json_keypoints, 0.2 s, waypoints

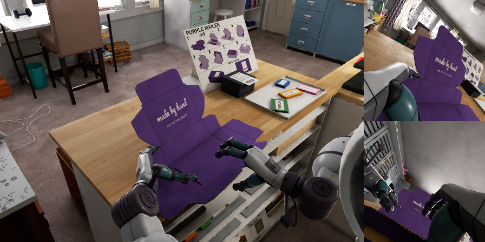R 464 -27 64, 83 10 -55, 54 6 84, 95, tips 22 -18 150, 30 98 154, 6 98 154. L 592 71 49, -3 -92 -39, -100 2 3, 119, tips 21 28 144, 30 -144 145, 6 -145 145. Base. Camera 99 492 652, 61 -56 -57, -68 -74 0
{"right": {"points": [364.3, -39.1, 129.8, 432.8, -31.0, 16.0, 495.3, -23.7, 112.4], "thumb": [21.6, -17.8, 149.8], "index": [29.7, 97.5, 154.3], "middle": [6.1, 97.9, 154.3]}, "left": {"points": [595.4, 181.8, 95.5, 522.3, 72.8, 50.7, 661.3, 69.8, 47.0], "thumb": [21.4, 27.8, 143.7], "index": [30.0, -144.1, 144.7], "middle": [6.2, -144.6, 145.5]}, "base": [0.0, 0.0, 0.000]}

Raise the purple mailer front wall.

{"right": {"points": [366.4, -60.7, 132.1, 433.6, -57.1, 18.0, 496.9, -54.1, 110.5], "thumb": [21.7, -17.6, 149.9], "index": [29.7, 93.4, 154.3], "middle": [6.1, 92.9, 154.3]}, "left": {"points": [596.4, 181.4, 96.1, 522.6, 73.1, 50.9, 661.5, 69.1, 47.4], "thumb": [21.0, 28.6, 143.3], "index": [30.0, -143.2, 145.6], "middle": [6.2, -144.5, 145.5]}, "base": [-0.7, 0.5, 0.000]}
